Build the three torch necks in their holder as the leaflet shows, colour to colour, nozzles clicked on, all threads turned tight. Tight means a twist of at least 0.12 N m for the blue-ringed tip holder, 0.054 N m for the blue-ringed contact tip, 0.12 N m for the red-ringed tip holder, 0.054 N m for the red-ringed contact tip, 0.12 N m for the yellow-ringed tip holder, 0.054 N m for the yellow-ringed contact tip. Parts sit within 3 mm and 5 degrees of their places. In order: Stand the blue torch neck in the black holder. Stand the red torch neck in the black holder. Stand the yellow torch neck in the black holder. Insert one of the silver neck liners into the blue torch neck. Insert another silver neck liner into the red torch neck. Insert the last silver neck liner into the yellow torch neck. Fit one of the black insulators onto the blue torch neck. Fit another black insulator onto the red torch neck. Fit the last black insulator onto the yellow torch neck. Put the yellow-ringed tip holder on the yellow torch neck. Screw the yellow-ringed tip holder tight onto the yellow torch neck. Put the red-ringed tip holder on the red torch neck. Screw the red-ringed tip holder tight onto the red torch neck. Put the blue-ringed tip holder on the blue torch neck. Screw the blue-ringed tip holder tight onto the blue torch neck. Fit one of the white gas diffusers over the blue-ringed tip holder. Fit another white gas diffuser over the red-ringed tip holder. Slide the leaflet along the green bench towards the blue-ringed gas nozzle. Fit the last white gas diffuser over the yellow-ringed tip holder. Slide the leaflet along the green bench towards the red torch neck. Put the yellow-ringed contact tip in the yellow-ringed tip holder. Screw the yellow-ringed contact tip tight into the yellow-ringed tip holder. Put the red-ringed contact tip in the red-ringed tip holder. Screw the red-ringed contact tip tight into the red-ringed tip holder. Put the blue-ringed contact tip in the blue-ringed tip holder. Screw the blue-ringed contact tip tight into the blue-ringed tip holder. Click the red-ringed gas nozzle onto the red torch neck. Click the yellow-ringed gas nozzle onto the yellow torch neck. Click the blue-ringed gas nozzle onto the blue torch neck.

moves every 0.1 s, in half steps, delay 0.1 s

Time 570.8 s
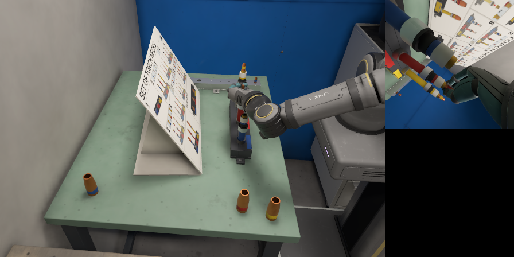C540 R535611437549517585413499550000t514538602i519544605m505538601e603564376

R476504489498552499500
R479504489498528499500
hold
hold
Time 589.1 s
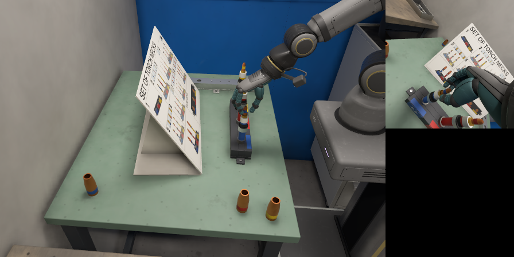C540 R534615415500600501402500478016t513525605i520554606m505554605e627530425

R495500504500400500500
R496500503499382502500
R496500503499368502500
R496500503499362502500
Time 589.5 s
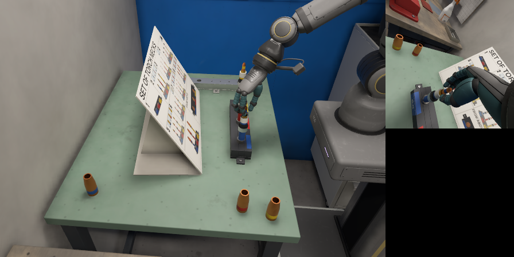C540 R534615415500600501426501432016t513525605i520554606m505554605e617530430

R495500504498360499500
R496500503500360500500
R498502504501360498500
R499502502501360498500
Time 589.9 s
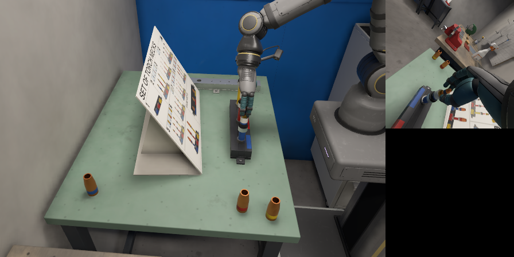C540 R533615415499600500507500400016t513525605i520554606m505554605e599535433

R499502502501360498500
R497502501501362498500
R497500501501392498500
R497500501501436498500
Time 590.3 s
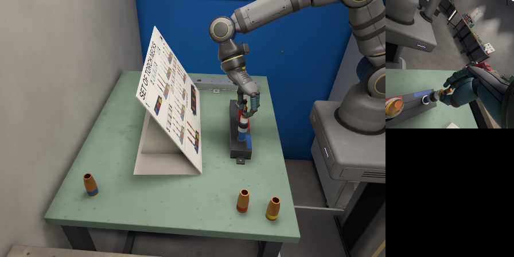C540 R533616415500600500575500434016t513525605i520554606m505554605e585543433

hold
hold
hold
Rt500502500i500498500m500499500
